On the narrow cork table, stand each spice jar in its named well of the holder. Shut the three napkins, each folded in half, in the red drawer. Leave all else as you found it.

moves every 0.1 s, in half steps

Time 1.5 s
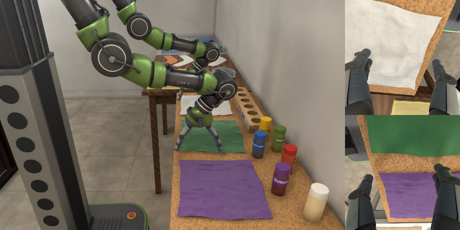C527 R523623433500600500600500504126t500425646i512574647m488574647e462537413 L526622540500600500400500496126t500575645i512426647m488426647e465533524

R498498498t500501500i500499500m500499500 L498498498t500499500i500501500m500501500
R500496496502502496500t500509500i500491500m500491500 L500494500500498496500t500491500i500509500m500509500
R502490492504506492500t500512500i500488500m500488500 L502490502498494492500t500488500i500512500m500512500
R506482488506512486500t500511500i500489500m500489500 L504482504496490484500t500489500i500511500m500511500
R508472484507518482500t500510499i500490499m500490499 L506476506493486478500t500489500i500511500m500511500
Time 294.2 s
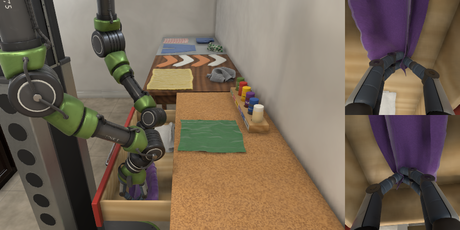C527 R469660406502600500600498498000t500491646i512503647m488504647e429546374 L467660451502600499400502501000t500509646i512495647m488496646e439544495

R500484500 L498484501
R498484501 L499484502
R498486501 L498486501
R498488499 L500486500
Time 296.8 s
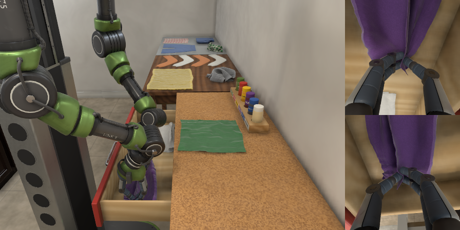C527 R469656406502600500600498498000t500491646i512503647m488504647e427546373 L467661451502600499400502501000t500509646i512495647m488496646e440545494

hold
Lt500503499
Lt500505500
Lt500506500
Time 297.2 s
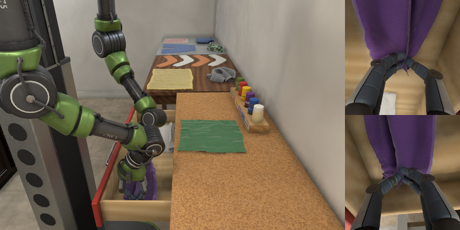C527 R469656406502600500600498498000t500491646i512503647m488504647e427546373 L467661451502600499400502501000t500514645i512499646m488500645e440545494

Lt500506501
Lt500507501
hold
hold
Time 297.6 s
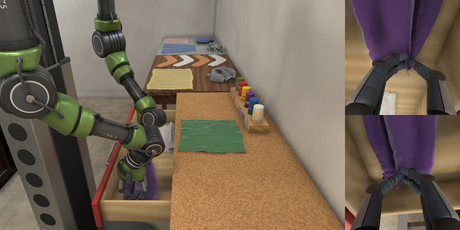C527 R469656406502600500600498498000t500491646i512503647m488504647e427546373 L467661451502600500400502501000t500519645i512504644m488502644e440545494

hold
hold
R498494501
R498490501
R496484499
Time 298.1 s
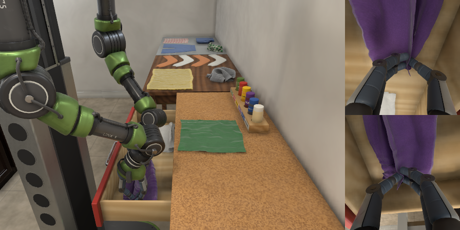C527 R469655406502600500600498498000t500491646i512503647m488504647e426546373 L467661451502600500400502501000t500519645i512505643m488502644e440545494

R492482500
R484488500
R477500500
R477510500
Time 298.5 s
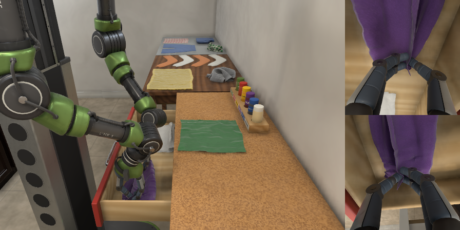C527 R467654406502600500600498498000t500491646i512503647m488504647e424546371 L467661451502600500400502501000t500520645i512505643m488502644e440545494

R479516499
R482518501
R485518500 L500504500
R490518501
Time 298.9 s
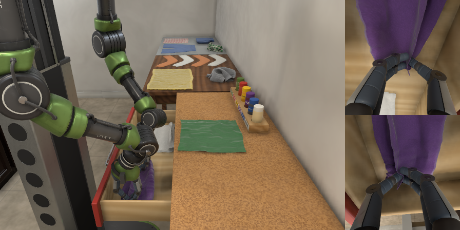C527 R464657406502600500600498498000t500491646i512503647m488504647e424546371 L467661451502600500400502501000t500520645i512505643m488502644e440545494

R494518500
R498516501
R498514501
R500510500
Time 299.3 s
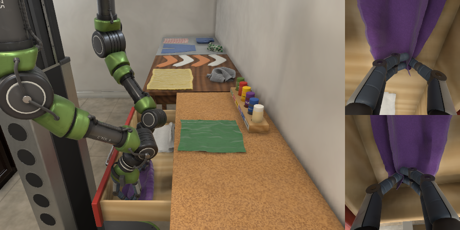C527 R464659406502600500600498498000t500491646i512503647m488504647e425546372 L467661451502600500400502501000t500520644i512505643m488502644e440545494

R498508501
R500506500
hold
hold
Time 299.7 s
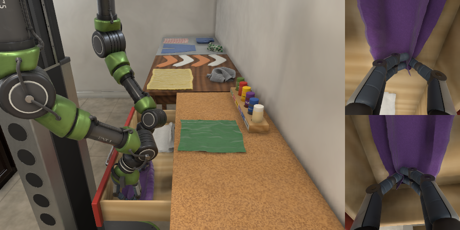C527 R464660406502600500600498498000t500491646i512503647m488504647e426546372 L467661451502600500400502501000t500520644i512505643m488502644e440545494

R498500501
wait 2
Lt500509502i500497500m500497500
hold
Lt500509502
Lt500509502i500497500m500497500
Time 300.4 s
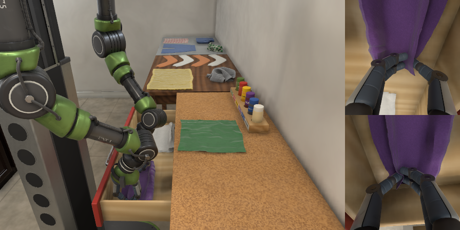C527 R464660406502600500600498498000t500491646i512503647m488504647e426546372 L467661451502600500400502502005t500523645i512502643m488499644e440545494

Lt500509502i500497500
Lt500509501i500497500
Lt500509501i500497500
Lt500509501
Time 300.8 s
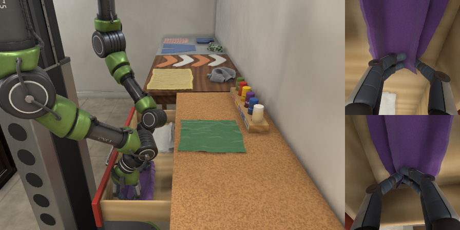C527 R464660406502600500600498498000t500491646i512503647m488504647e426546372 L467661451501600500400501502012t500528645i512499643m488498643e440545494

Lt500509501i500498500
Lt500509501
Lt500509501
Lt500509501
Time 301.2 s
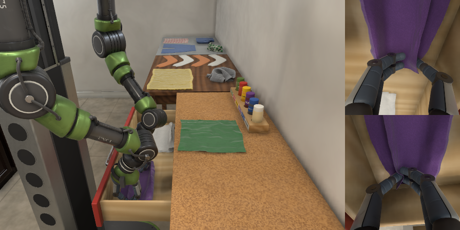C527 R464660406502600500600498498000t500491646i512503647m488504647e426546372 L467661451501600500400501502018t500533645i512497643m488498643e440545494

Lt500509501
Lt500508501
hold
Lt500506500
Rt500499499i500503500m500503500 Lt500505500
Rt500497499
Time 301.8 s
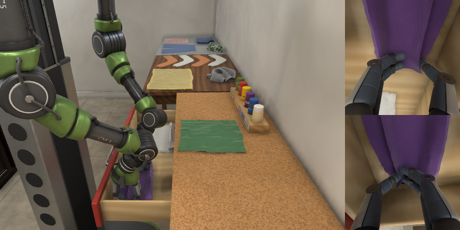C527 R464660406502600500600498498000t500491646i512503647m488505647e426546372 L467661451501600500400501501024t500539645i512497643m488498643e440545494

hold
Rt500496499i500503500m500501499
Rt500495500
Rt500495500i500501499
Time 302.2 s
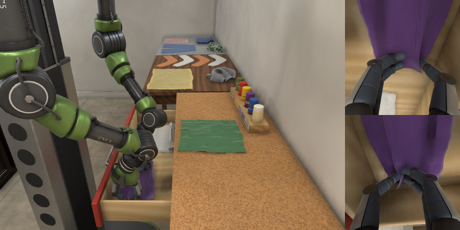C527 R464660406502600500600498498002t500487644i512506647m488507646e426546372 L467661451501600500400501502025t500540645i512497643m488498643e440545494

Rt500494501i500500499
Rt500494501
Rt500493501
Rt500494501
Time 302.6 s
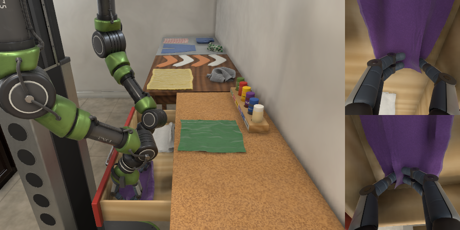C527 R464660406502600500600498498009t500480645i512506646m488507646e426546372 L467661451501600500400501502025t500540645i512497643m488498643e440545494

Rt500494500
hold
hold
hold
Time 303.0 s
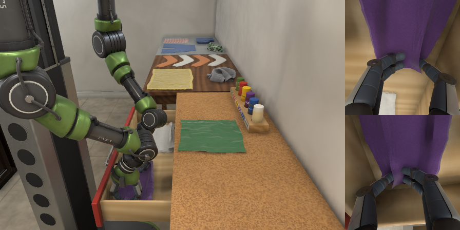C527 R464660406502600500600498498015t500474645i512506646m488507646e426546372 L467661451501600500400501502025t500540645i512497643m488498643e440545494

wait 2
R500498500 L498502501
R500494500 L498500501
R500492500 L498496501
R498488501 L498490499
R498484501 L496486499
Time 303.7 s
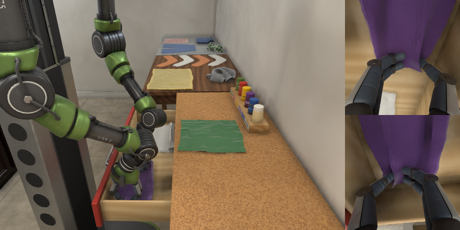C527 R464659406502600500600498498015t500474645i512506646m488507646e425546372 L467661451502600500400502501027t500542645i512497643m488498643e440545494

R498480501 L494480500
R498476499 L492476500
R502474499 L494472500
R504472499 L498470499
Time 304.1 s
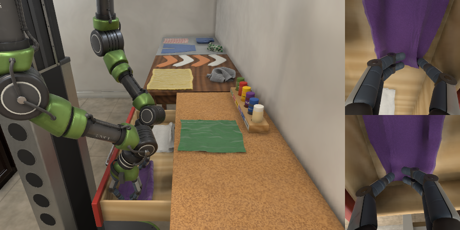C527 R464656406502600500600498498015t500474645i512506646m488507646e423546370 L466657451502600500400502502027t500542645i512497643m488498643e438544497

R512470499 L504470501
R521470501 L511470501
R529470500 L518472499
R533476499 L520476499
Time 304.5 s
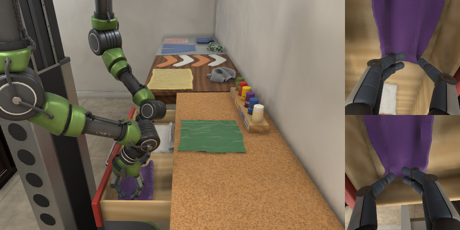C527 R466651406502600500600498498015t500474645i512506646m488507646e422545370 L467652451502600499400502502027t500542645i512497643m488498643e435543499

R525482500 L516484500
hold
hold
hold
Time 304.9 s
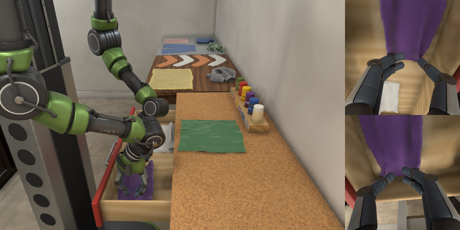C527 R469649405502600500600498498015t500474645i512506646m488507646e423546371 L470651451502600499400502502027t500542645i512497643m488498643e435543498

R500500500
hold
R500492500i500519501m500518501 L500490500499502498500t500492500i500474503m500474503
R500476500501502496500t500491500i500524501m500524501 L500474500501502496500t500497500i500466503m500466503
R500456500500504492500t500486500i500526501m500525501 L500450500500504492500
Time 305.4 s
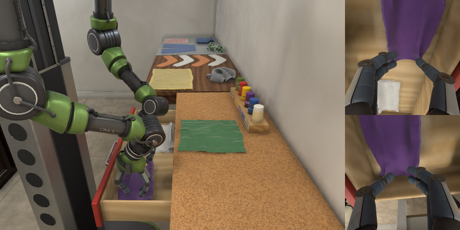C527 R470647406503600500600497497035t500471645i512523647m488523647e422546371 L470648451503600499400503502046t500538645i512474646m488475647e434543499

R498438501499504488500t500488500i500520500m500520500 L498430501499504488500i500482500m500481500
R502420499498506484500 L504412499498506484500i500492500
R508408498499506480500 L508398500499508480500
R519400495498508478500 L524392496498508478500
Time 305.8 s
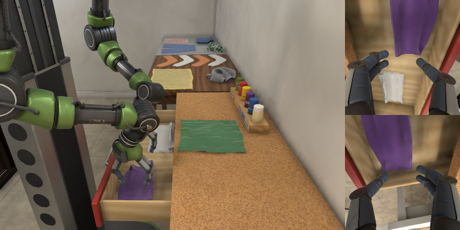C527 R471635405512599499599488494059t500461645i512538647m488537647e414544366 L471635451512599498401512506059t500539645i512463646m488462646e429540506

R532402489498508478500i500501500 L539394490498508476500
R547406481497508480500 L557402482498508478500
R562416475497508480500 L573412478498508478500
R571424472497508480500 L585422477499508480500
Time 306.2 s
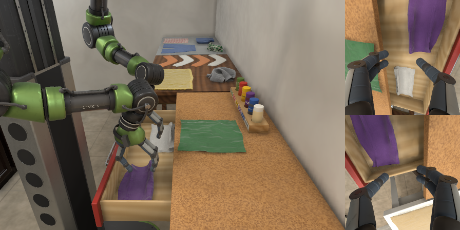C527 R478620403523597497597477490060t500461645i512538647m488538647e409543363 L480619448524597496403524510059t500539645i512462647m488462646e427539510

R581434472497508480500 L593434475498508478500
R588444472499508480500 L601444475498508478500
R594452472497506480500 L605454476498508478500
R598462473497506482500 L610462477499506480500
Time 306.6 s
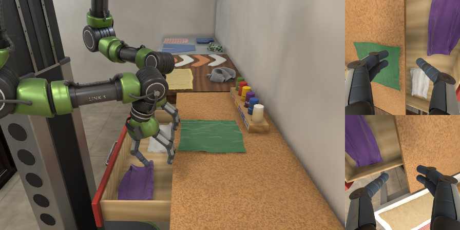C527 R495610398534594495593465487060t500461645i512538647m488538647e412544368 L499609444536593493408537514059t500539645i512462647m488462646e430542501

R603468474497506482500 L612472478500506484500
R603476474498506484500 L614480477498504486500
R605480474498506486500 L617486479499504490500
R603484474499504488500 L615488479500502492500
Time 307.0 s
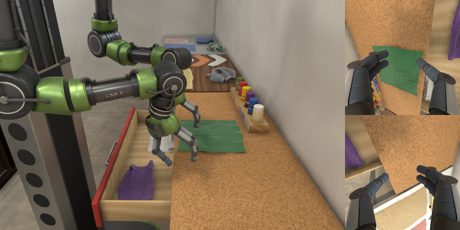C527 R509607394540591493590459484060t500461645i512538647m488538647e418545371 L515607441541591492411542516059t500539645i512462647m488462646e436544494

R597488474 L611492480500502492500
R589492476498502492500 L603492482
R581494478498502494500 L593494485
R571494481 L584494488501500496500
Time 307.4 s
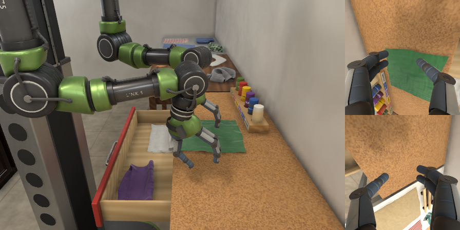C527 R524606390544590492588456483060t500461645i512538647m488538647e429546375 L532606438544590491412544516059t500539645i512462647m488462646e448546485

R560496484499502496500 L572496489
R550496486 L560498492
R541498489 L548498493
R529498492 L534498495
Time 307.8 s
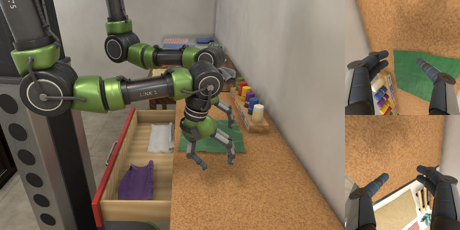C527 R533606388545589491587455483060t500461645i512538647m488538647e437546376 L542606436545589492412545517059t500539645i512462647m488462646e456546481

R515498496
hold
R500498500
hold
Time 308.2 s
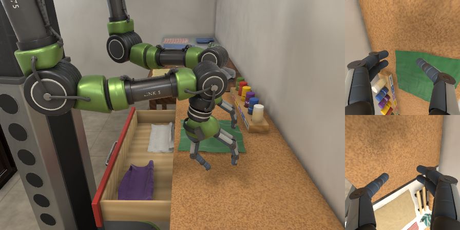C527 R534605388545589491587454483060t500461645i512538647m488538647e439545376 L543606436545589492412545516059t500539645i512462647m488462646e458546479

hold
hold
hold
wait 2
R496498501 B499503502
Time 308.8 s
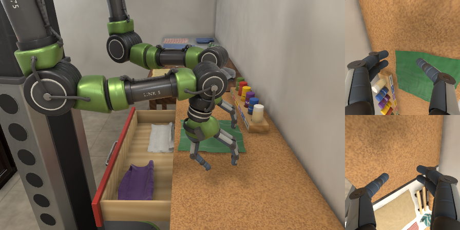C527 R534606388545589491587454483060t500461645i512538647m488538647e439545377 L543606436545589492412546516059t500539645i512462647m488462646e458546480

B497514509
B493529519
B489543528
B487552533
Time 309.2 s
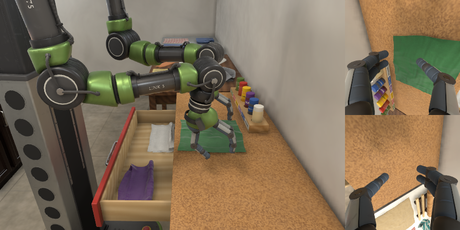C527 R536606406545589494588455488060t500461645i512538647m488538647e441546387 L542606455545589495412545512059t500539645i512462647m488462646e455546491

B486557536
B486556535
L499498494500502500500 B487549532
L499498490 B490537524
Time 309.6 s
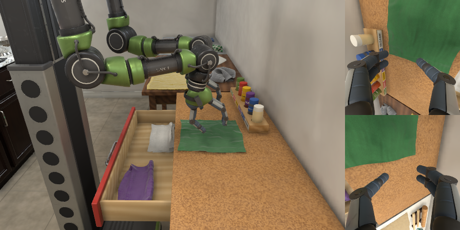C527 R536605442546589497589454497060t500461645i512538647m488538647e443546413 L538606492545589498411546503059t500539645i512462647m488462646e447546518

B494522515
hold
R501502490
hold
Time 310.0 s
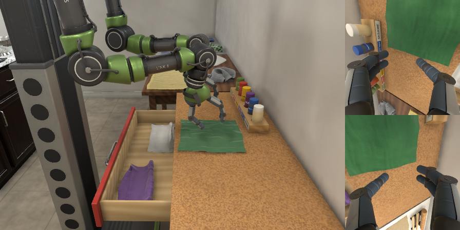C527 R536606445546589499589454498060t500461645i512538647m488538647e444546419 L537606494545589499411545502059t500539645i512462647m488462646e445546524

hold
hold
hold
hold
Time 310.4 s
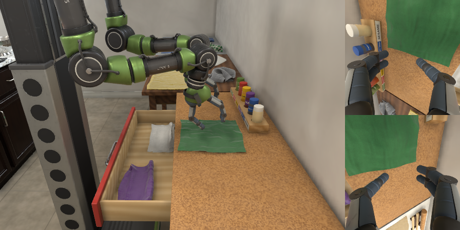C527 R535605446546589499589454498060t500461645i512538647m488538647e444546419 L536606496545589499411545502059t500539645i512462647m488462646e445546524

hold
hold
hold
hold
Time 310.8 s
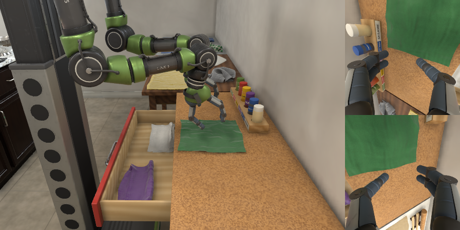C527 R536606446546589499589454498060t500461645i512538647m488538647e444546419 L537606495545589499411545502059t500539645i512462647m488462646e445546524

hold
hold
R500508502500500504500 L504508502500500504500
R504516500501500508500 L510518501501500508500
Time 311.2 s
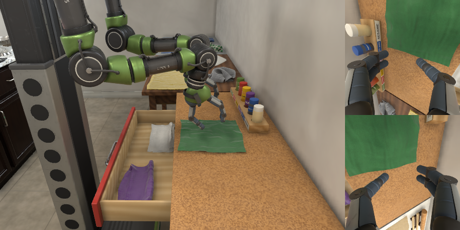C527 R536606446545589499589455498060t500461645i512538647m488538647e444545419 L537606496545589499411545502059t500539645i512462647m488462646e445546524

R508528499501500514500 L518528502499500514500
R512534499500500518500 L520534502500500518500
R512538501500500520500 L520536504500500520500
R510540501500500522500 L518540502500500522500
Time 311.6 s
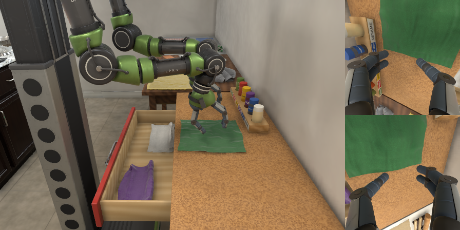C527 R537612446536593499593464498060t500461645i512538647m488538647e450545421 L540612496536593499407536502059t500539645i512462647m488462646e453545522

R506542501500500522500 L512542503500500522500
R502544500500500524500 L508542501500500524500
R500542500500500524500 L504542502502500524500
R500540500502500524500 L502540500502500522500
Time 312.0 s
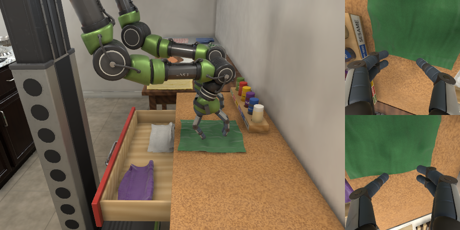C527 R538620446522598499598478498060t500461645i512538647m488538647e462542423 L541620496522598500402522502059t500539645i512462647m488462646e465541519

R502536500502500522500 L502538500500500522500
R502534500500500520500 L500534500500500520500
R500530500500500518500 L500528500500500520500
R500524500500500518500 L498524500500500518500
